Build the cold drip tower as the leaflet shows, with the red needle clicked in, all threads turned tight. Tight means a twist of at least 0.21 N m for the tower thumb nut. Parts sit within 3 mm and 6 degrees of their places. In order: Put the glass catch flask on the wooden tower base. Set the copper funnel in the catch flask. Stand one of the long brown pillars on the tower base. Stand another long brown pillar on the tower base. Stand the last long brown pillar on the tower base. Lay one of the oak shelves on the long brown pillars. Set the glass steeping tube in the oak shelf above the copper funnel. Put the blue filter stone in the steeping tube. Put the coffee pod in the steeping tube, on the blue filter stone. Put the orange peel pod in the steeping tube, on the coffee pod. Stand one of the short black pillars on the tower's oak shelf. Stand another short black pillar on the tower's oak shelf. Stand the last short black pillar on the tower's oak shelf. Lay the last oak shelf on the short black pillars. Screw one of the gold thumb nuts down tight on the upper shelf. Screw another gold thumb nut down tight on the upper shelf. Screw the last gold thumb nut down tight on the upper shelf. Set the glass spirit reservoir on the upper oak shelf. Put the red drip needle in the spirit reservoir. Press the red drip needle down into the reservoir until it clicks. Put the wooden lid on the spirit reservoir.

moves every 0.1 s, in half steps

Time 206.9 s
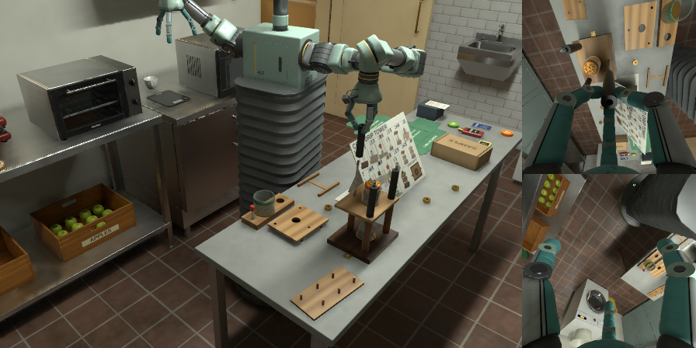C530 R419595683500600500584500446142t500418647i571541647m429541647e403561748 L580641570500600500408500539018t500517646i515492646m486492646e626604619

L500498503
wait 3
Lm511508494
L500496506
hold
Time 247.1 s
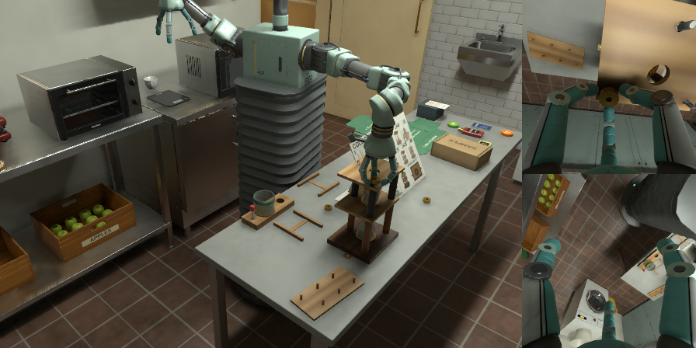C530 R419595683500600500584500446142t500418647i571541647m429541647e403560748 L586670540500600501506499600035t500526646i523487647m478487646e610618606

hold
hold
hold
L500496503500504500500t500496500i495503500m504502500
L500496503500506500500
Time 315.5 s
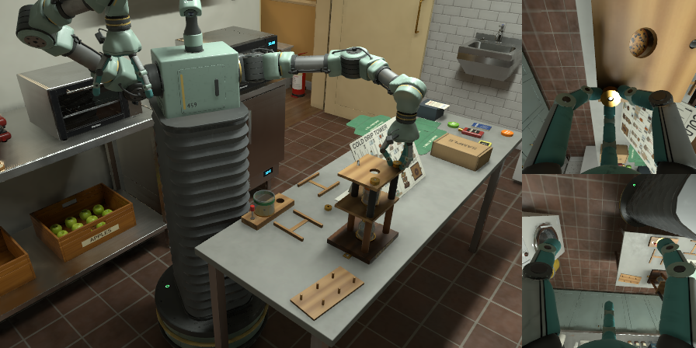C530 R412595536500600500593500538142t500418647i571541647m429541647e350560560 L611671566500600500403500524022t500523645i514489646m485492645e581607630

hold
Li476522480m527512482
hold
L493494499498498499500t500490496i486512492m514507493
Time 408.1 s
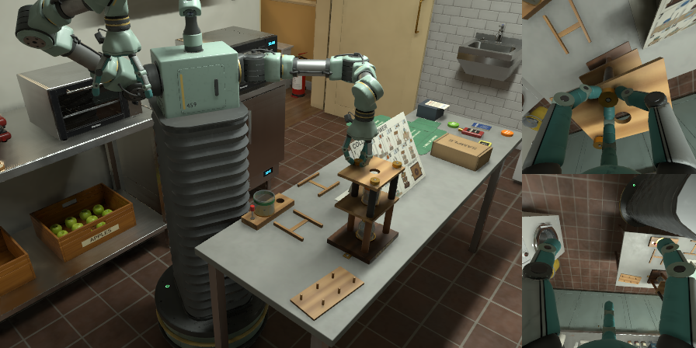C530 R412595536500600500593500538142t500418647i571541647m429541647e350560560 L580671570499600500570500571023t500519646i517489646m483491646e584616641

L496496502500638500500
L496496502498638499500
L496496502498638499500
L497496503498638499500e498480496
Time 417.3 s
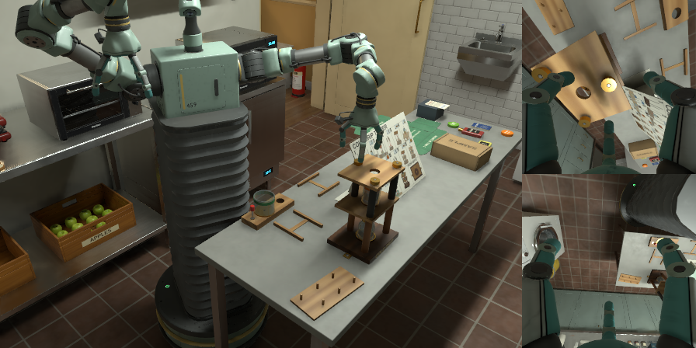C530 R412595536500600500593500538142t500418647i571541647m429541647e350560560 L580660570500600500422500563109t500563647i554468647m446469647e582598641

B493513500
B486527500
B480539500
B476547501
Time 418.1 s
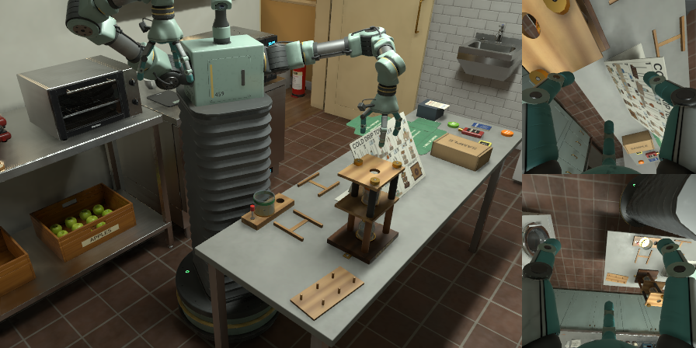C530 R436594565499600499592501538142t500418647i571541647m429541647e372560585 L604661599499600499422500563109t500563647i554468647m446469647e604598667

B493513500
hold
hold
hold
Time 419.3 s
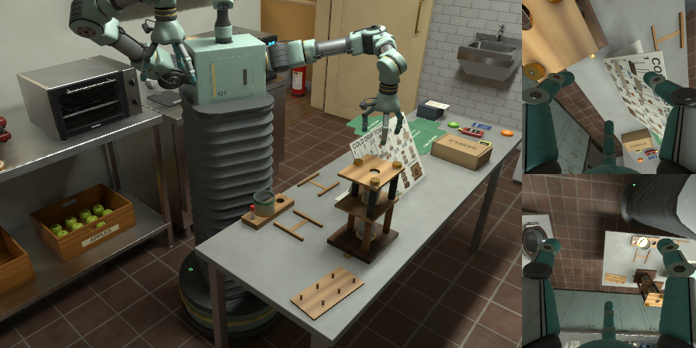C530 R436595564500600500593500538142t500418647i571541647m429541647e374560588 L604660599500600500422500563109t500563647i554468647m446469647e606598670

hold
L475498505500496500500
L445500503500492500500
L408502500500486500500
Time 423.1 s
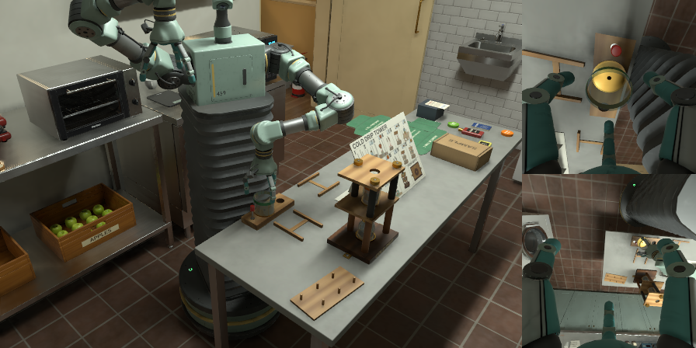C530 R436595565500600500592500538142t500418647i571541647m429541647e374560588 L503718598500600500400500506108t500562647i554469647m446469647e569641612

L505526507t500495500i496502500m503502500
L503528505i496502500m504502500
L502526504500500500500i496502500
L500520503t500499500i496502500m504502500
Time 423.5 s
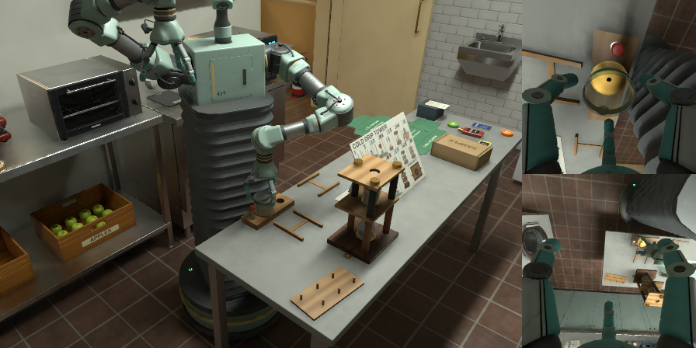C530 R436595565500600500592500538142t500418647i571541647m429541647e374560588 L503723598500600501400500505098t500557647i549471647m451472647e569644613

Lt500498500i496502500m504502500
L500504503t500497500i496503500m504502500
Lt500497500i496503500m504502500
Lt500497500i496503500m504502500
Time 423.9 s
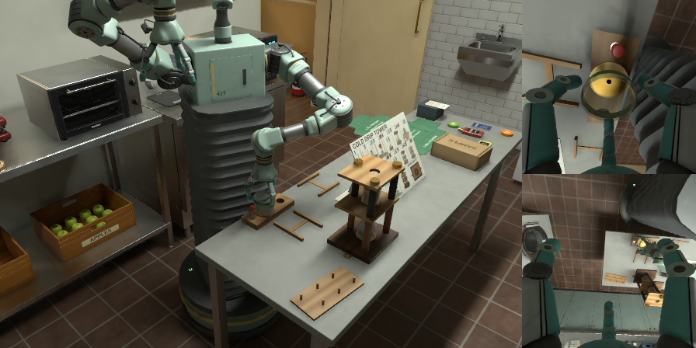C530 R436595565500600500592500538142t500418647i571541647m429541647e374560588 L503724598500600500400500505089t500554647i545474647m455474647e568645613

Lt500497500i496502500m504503500
Lt500497500i496502500m504503500
Lt500495500i496502500m504503500
Lt500495500i496503500m504502500
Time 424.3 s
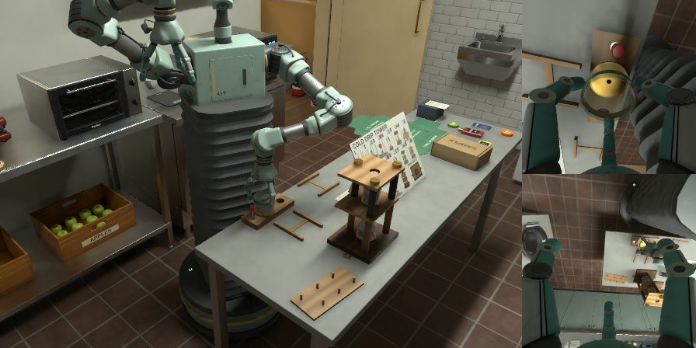C530 R436595565500600500592500538142t500418647i571541647m429541647e374560588 L503724598500600500400500505080t500550647i541476647m460477647e568645614

Lt500495500i500500499m504502500
Lt500495500i501500500m501500500
Li493504499m506503499
L502494501t500487498i481511496m517510496
L502478501t500479495i471517491m527516491
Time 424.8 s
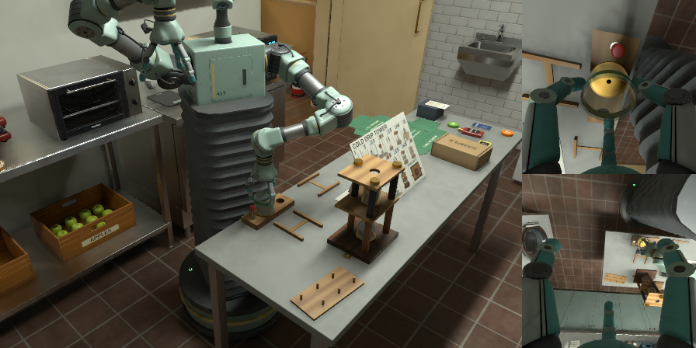C530 R436595565500600500592500538142t500418647i571541647m429541647e374560588 L503724598500600500400500505074t500546647i539477646m462479647e568645614

L502456501t500477494i470517490m529517490
L500438503m528516490
L500432503
L502448504
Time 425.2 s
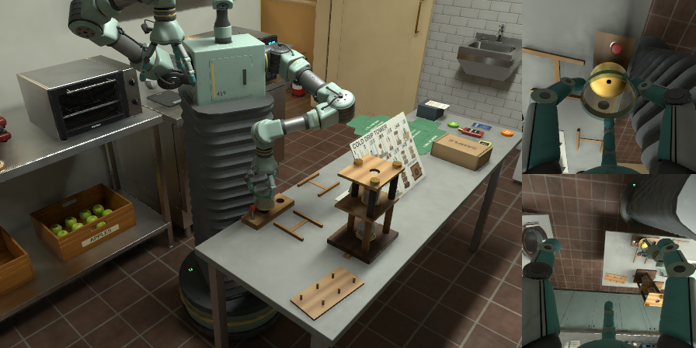C530 R436595565500600500592500538142t500418647i571541647m429541647e374560588 L503715598500600500400500505072t500545647i539477646m463479647e569640612

hold
hold
hold
hold
L514478496
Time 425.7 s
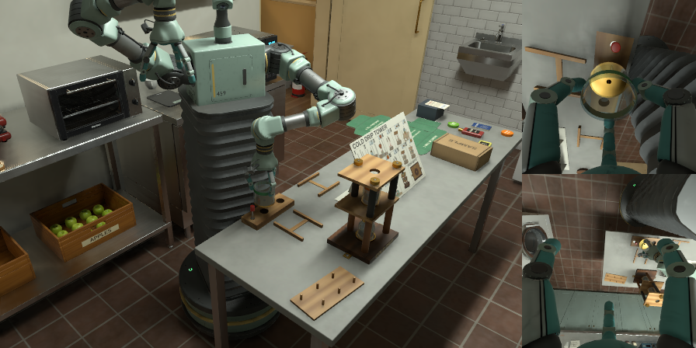C530 R436595565500600500592500538142t500418647i571541647m429541647e374560588 L503713598500600500400500505072t500545647i539477646m463479647e570637612

L532456488
L554430477i471518490
L570412473m529515489
L580400468
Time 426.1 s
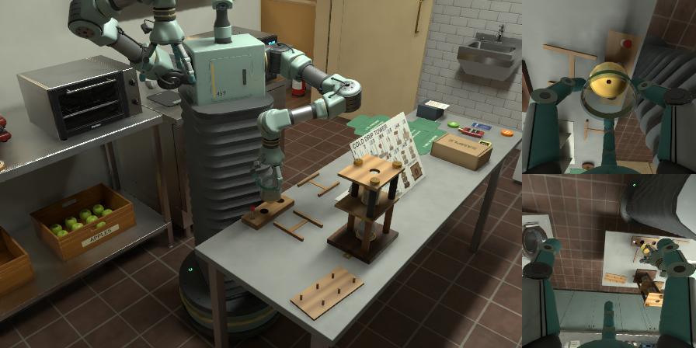C530 R436595565500600500593500538142t500418647i571541647m429541647e374560588 L510704595500600500400500505072t500545647i539477646m463479647e576629615

L584394466
L585392465
L585390465
L585390465
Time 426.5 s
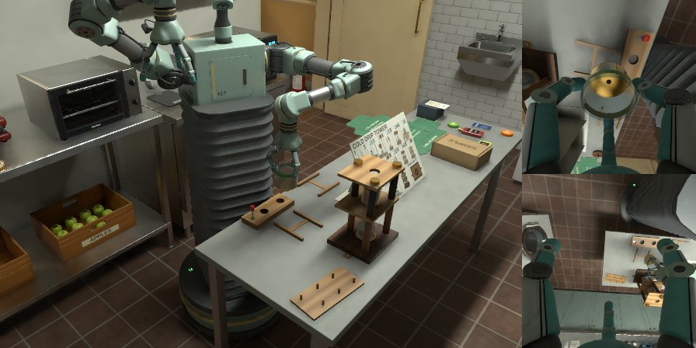C530 R436595565500600500592500538142t500418647i571541647m429541647e374560588 L525687589500600500400500505072t500545647i539478646m463478646e585615623

L585390465
L586392463
L585392465
L585392465
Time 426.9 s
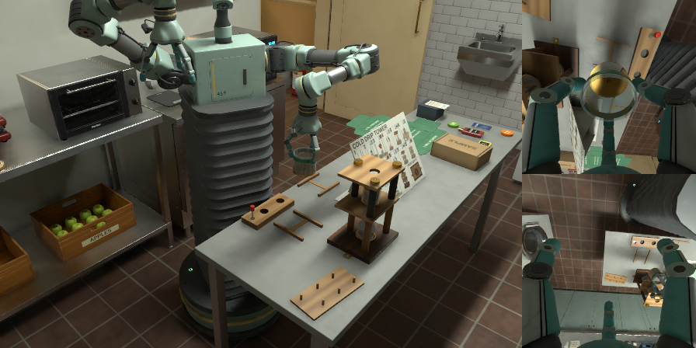C530 R436595565500600500592500538142t500418647i571541647m429541647e374560588 L539669582499600500400499505072t500545647i539478646m463478646e590603631

L585392465
L586392463
L588396465i470517490m527516490
L598412460
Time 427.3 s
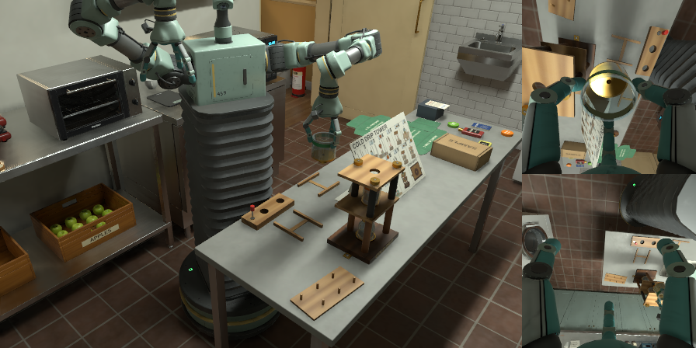C530 R436595565500600500592500538142t500418647i571541647m429541647e374560588 L554652576499600500400499505072t500545647i539478646m463478646e591592636

L607436455
L618462451
L624482448
L626494447
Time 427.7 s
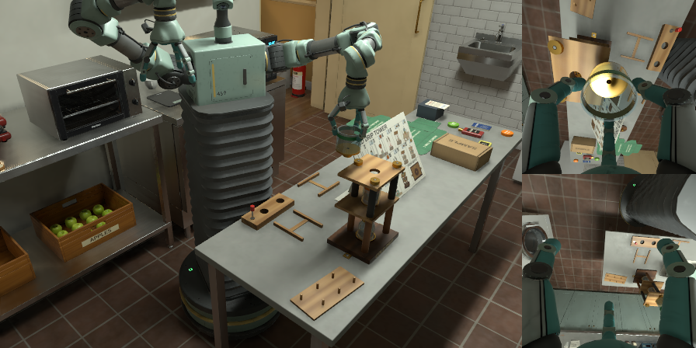C530 R436595565500600500592500538142t500418647i571541647m429541647e374560588 L573644568499600501400499505072t500545647i539477646m463479646e589588636

L619502449
L592518463
L559532477
L529528491
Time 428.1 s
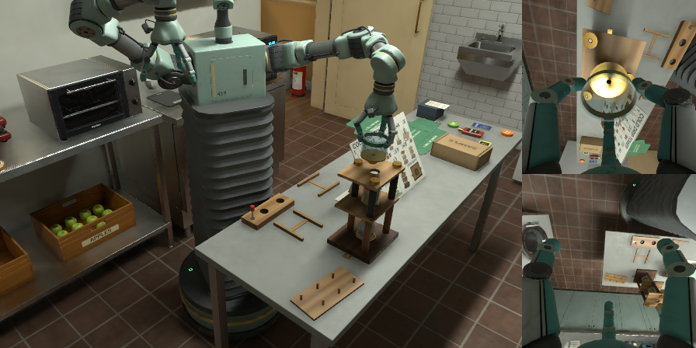C530 R436595564500600500592500538142t500418647i571541647m429541647e374560588 L590647560499600501400499505072t500545647i539477646m463479646e587591631

L513516498
hold
hold
L497498503
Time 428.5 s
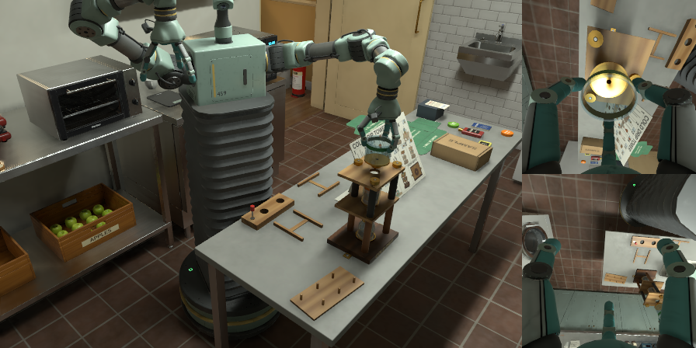C530 R436595565500600500592500538142t500418647i571541647m429541647e374560588 L592649560500600500400500505072t500545647i539477646m463479646e587592631

hold
hold
hold
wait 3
L496496505
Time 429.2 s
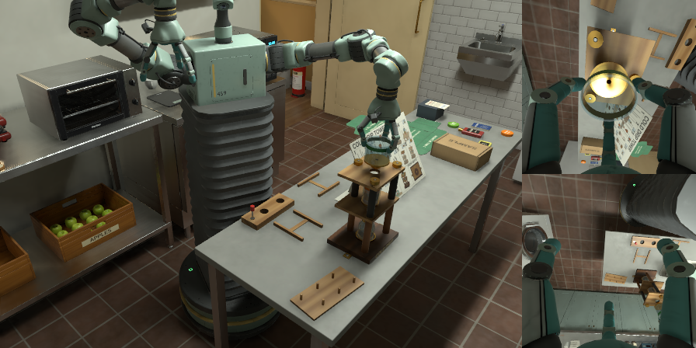C530 R436595565500600500592500538142t500418647i571541647m429541647e374560588 L591650560500600500400500505072t500545647i539477646m463479646e587593631

hold
L496494505
hold
hold
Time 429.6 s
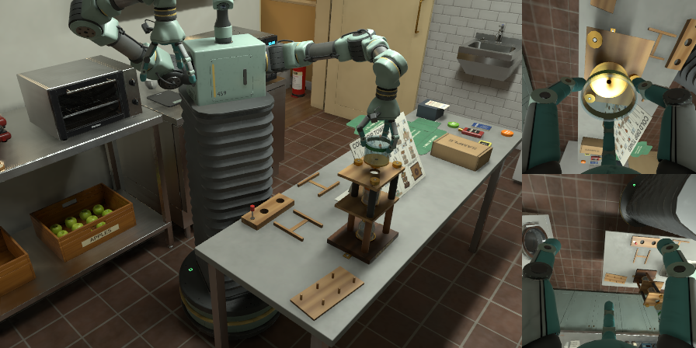C530 R436595565500600500592500538142t500418647i571541647m429541647e374560588 L591650560500600500400500505072t500545647i539477646m463479646e587592631

L499496504
hold
L499498504
L499508504
L498520506
L498526506
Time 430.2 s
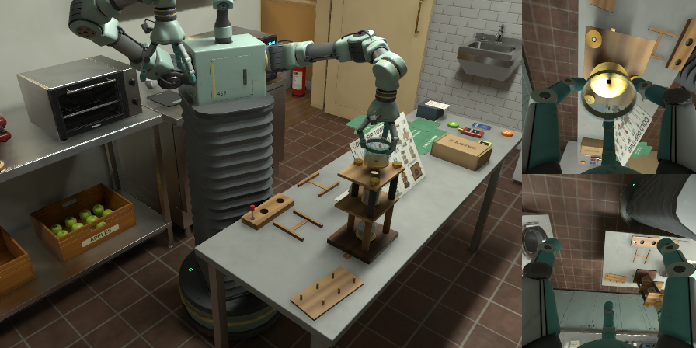C530 R436595565500600500592500538142t500418647i571541647m429541647e374560588 L591652560500600500400500505072t500545647i539477646m463479646e587593631

L499526504m528515490
L499524504
L499522504
L499520504
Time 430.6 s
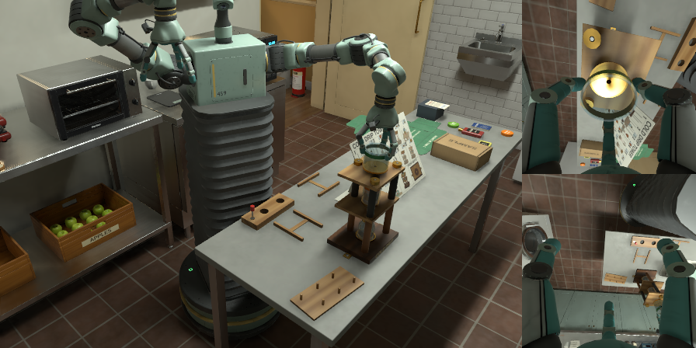C530 R436595565500600500592500538142t500418647i571541647m429541647e374560588 L591657560500600500400500505072t500545647i539478646m463478646e588596631

L499518504
L497512503
L497506503
hold
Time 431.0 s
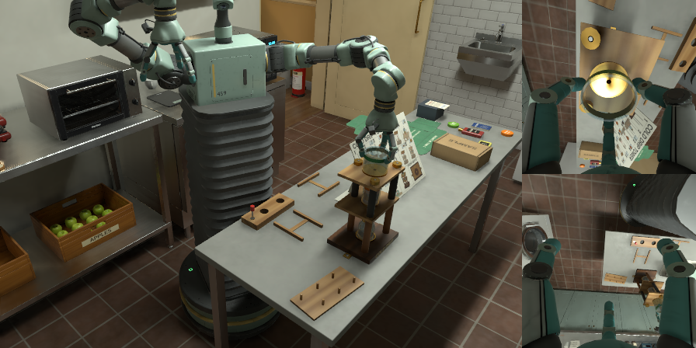C530 R436595565500600500592500538142t500418647i571541647m429541647e374560588 L591659560500600500400500505072t500545647i539478646m463478646e589598631

hold
hold
hold
L499498502
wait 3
L497500503t500489498i484509497m515508497
Lt500501500i500500501m500500501
Lt500501500i501499500m499499500
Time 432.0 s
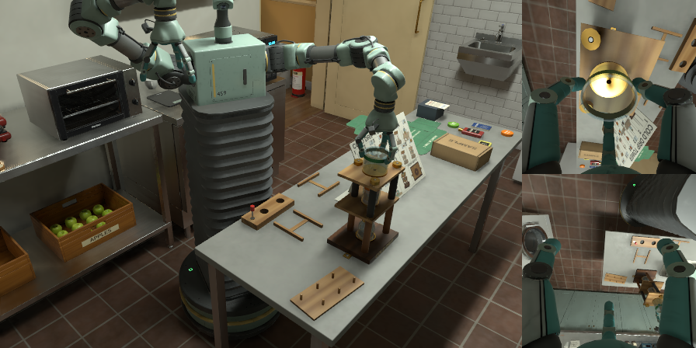C530 R436595565500600500592500538142t500418647i571541647m429541647e374560588 L591659560500600500400500505074t500546646i540477647m462478647e589598631

Lt500502500i502499500m498499500
L500500503t500503500i502499500m497499500
Lt500508500i506497500m492496500
Li506496500
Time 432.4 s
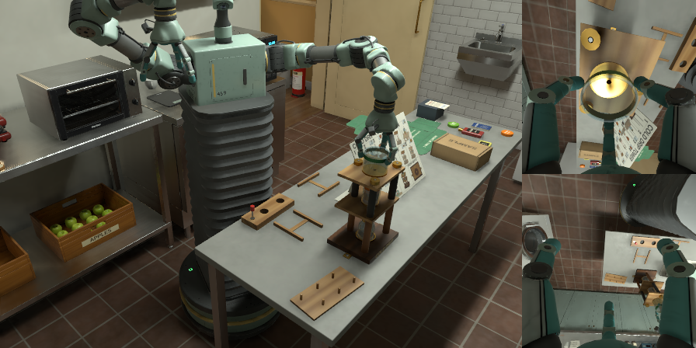C530 R436595565500600500592500538142t500418647i571541647m429541647e374560588 L591660560500600500400500505083t500550647i543475647m458476647e589598631

Lt500504500i504498500
hold
hold
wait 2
L499486504
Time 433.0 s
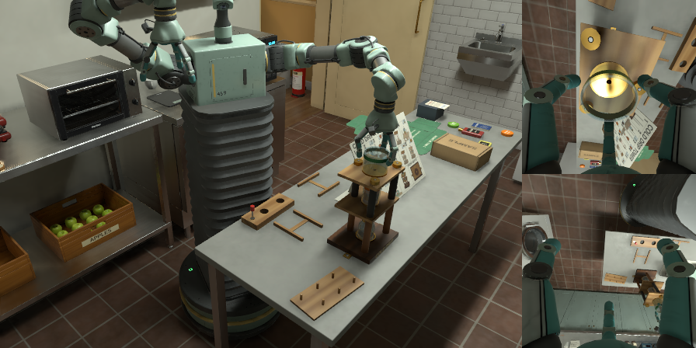C530 R436595565500600500592500538142t500418647i571541647m429541647e374560588 L591660560500600500400500505092t500554647i547473647m453473647e589598631

L499466504
L497448503
L497438503
L497446503
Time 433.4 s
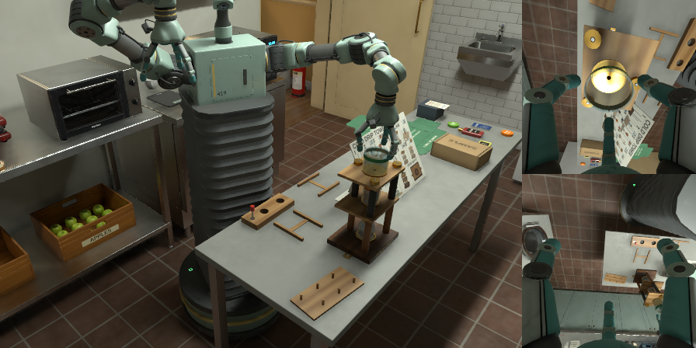C530 R436595565500600500592500538142t500418647i571541647m429541647e374560588 L591653560500600500400500505092t500554647i547473647m453473647e588594631

hold
hold
hold
L500496503
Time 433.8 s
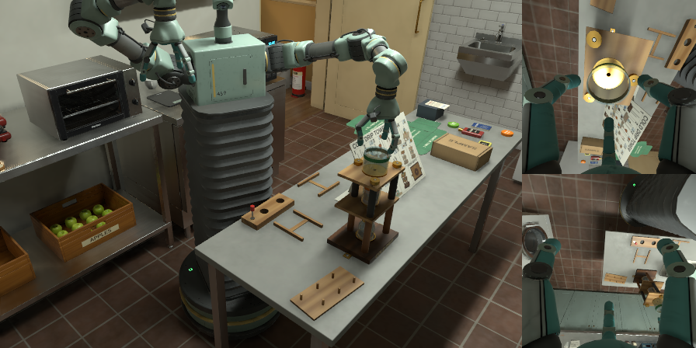C530 R436595565500600500592500538142t500418647i571541647m429541647e374560588 L591649560500600500400500505092t500554647i547473647m453473647e587592631

hold
L496496505t500495500i497502500m503502500
L475498510t500488500i490506500m510506500
L450498518t500488500m510506500
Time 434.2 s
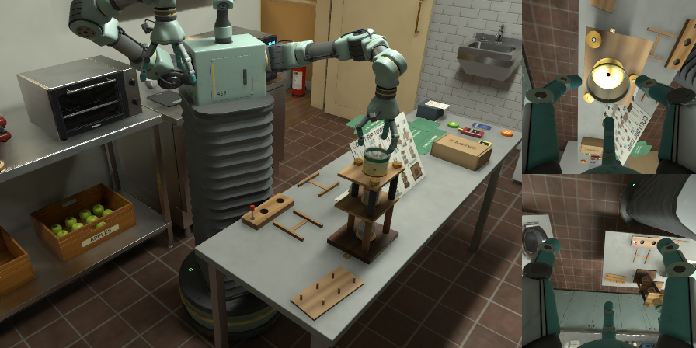C530 R436595565500600500592500538142t500418647i571541647m429541647e374560588 L590649560500600500400500505083t500549647i544475647m457475647e587592631

L416500528t500488500i490506500m510506500
L389502534t500488500i489506500m511506500
L374512537t500489500i489506500m510506500
L368526540t500494499i492504498m508504498e502518494
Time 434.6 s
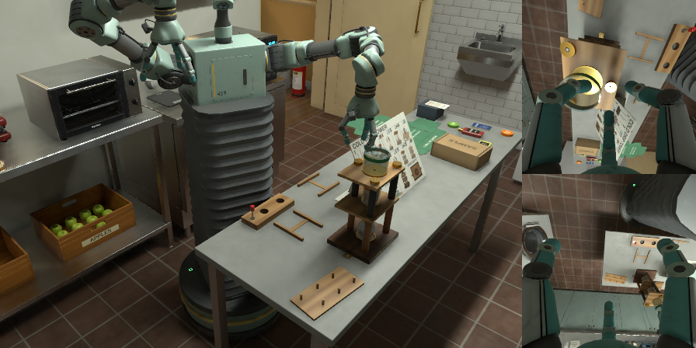C530 R436595565500600500592500538142t500418647i571541647m429541647e374560588 L574650564500600500400500505053t500533647i531482647m470483647e589591634

L370542539t500497500i497502500m503501500e499532483
L377556537t500494499i493504498m507504498
L384570535t500487496i484509494m516509494
L391582533t500501500i500500501m500500501
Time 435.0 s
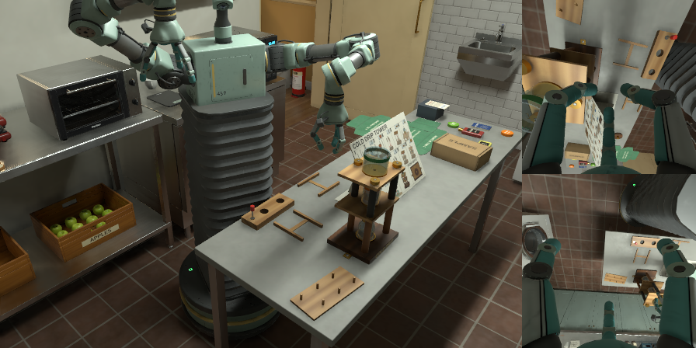C530 R436595565500600500592500538142t500418647i571541647m429541647e374560588 L553659570500600500400500505033t500525645i521488644m479488644e588596631

L395590534i505497502
L398592534
L399592532m496498501
L399594532
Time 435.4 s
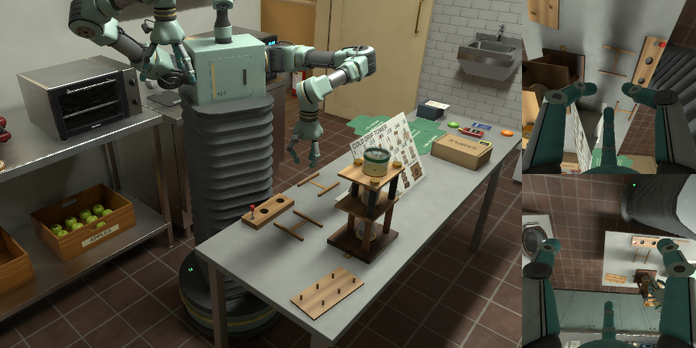C530 R436595565500600500592500538142t500418647i571541647m429541647e374560588 L536674575500600500400500505043t500530646i525485646m475485647e585606624

L399594532500502500500
L397594531
L397594531
L399594532
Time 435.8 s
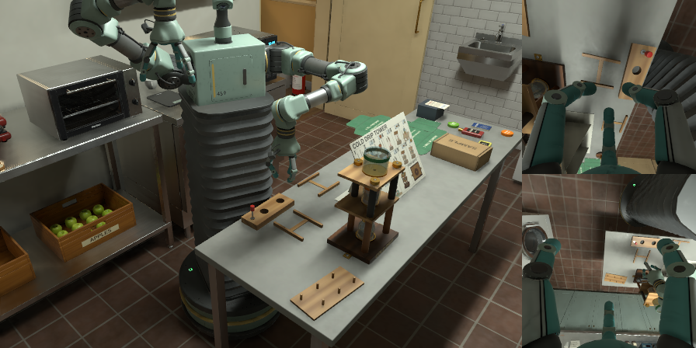C530 R436595565500600500592500538142t500418647i571541647m429541647e374560588 L518691579501600501400501506044t500530646i526485646m474485647e577617615

L399594532
L402594532
L403594530
L409592530
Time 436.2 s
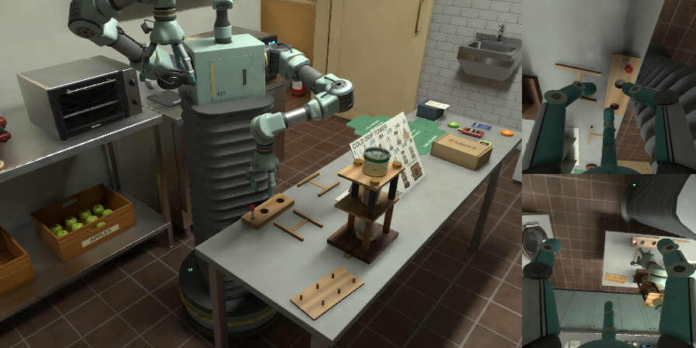C530 R436595565500600500592500538142t500418647i571541647m429541647e374560588 L501707584501600501400500506044t500530646i526485646m474485647e565630607

L431584523
L456570515
L479546509
L493524505
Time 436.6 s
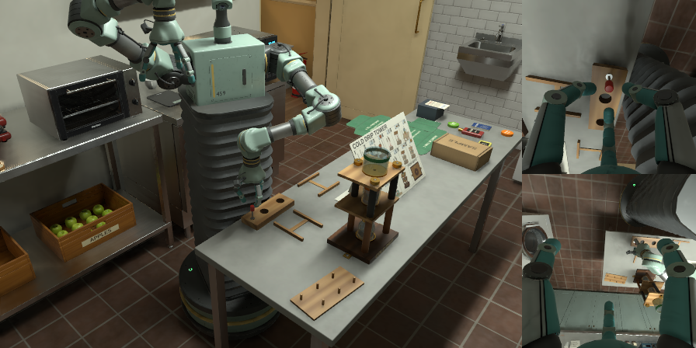C530 R436595565500600500593500538142t500418647i571541647m429541647e374560588 L492720586500600501400500506044t500530646i526485646m474485647e556640605

hold
hold
hold
hold
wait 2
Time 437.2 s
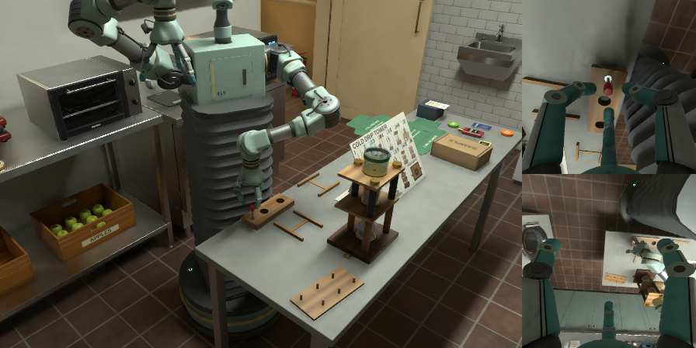C530 R436595565500600500592500538142t500418647i571541647m429541647e374560588 L492721586500600500400500506044t500530646i526485646m474485647e556641605

L503496503
hold
hold
L503498503
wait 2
L502504501t500496500i496502500m505503499
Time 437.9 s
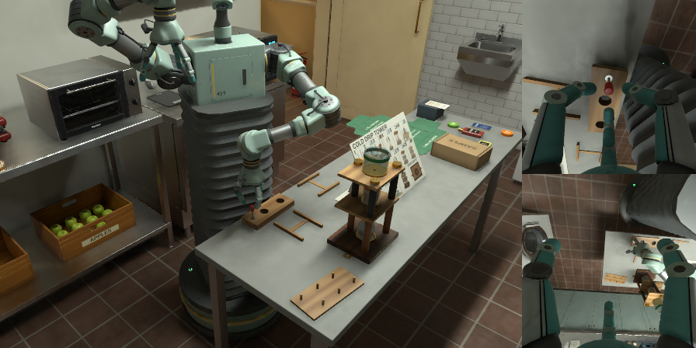C530 R436595565500600500592500538142t500418647i571541647m429541647e374560588 L492721586500600500400500506044t500530646i526485646m474485647e556641605

L502510501500498500500
L502518501t500496500i496502500m505503500
L502520501t500496500i496502500m504502500
L500518503497500500500t500496500i496502500m504502500
